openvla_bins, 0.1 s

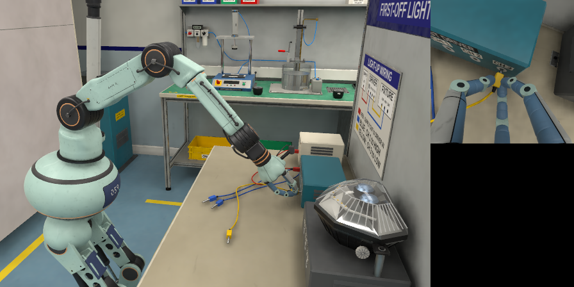R 250 159 1171, 65 70 30, -23 55 -80, 6, tips 0 -23 145, 7 1 147, -3 1 146. Base. Camera 608, 0 -94 -35

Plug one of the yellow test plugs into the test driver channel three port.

131 129 127 128 128 128 48 128 128 128 128 128 128 128 128 128 128 128 128
